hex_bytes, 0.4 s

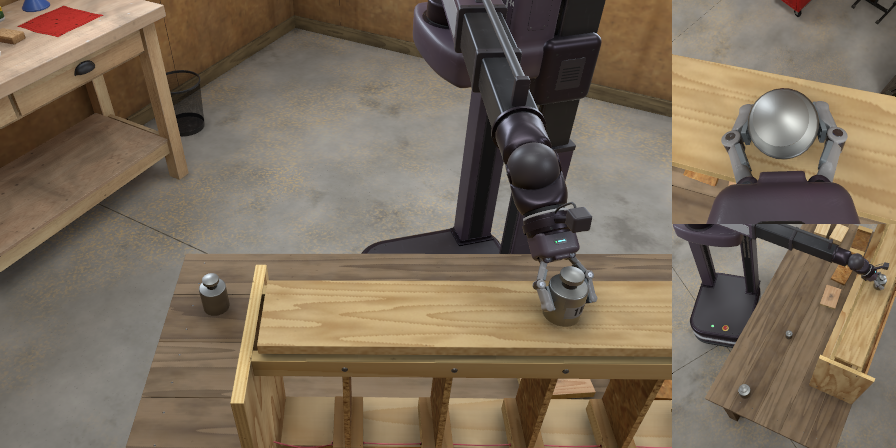R 303 645 570, 18 61 -77, -97 0 -22, 50. Camera 1862, -2 65 76, 100 3 0

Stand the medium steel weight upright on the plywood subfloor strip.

7D08027FB8047A98046B7
